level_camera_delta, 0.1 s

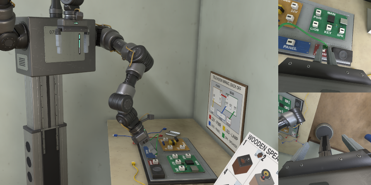R -262 96 1230, 0 100 0, -73 0 -68, 110. L 79 548 1303, 60 80 7, 12 0 -99, 15. Base. Camera 640, 0 21 98, 100 -2 0

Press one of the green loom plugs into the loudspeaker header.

R500500500 L500512502500500500486 B500500500
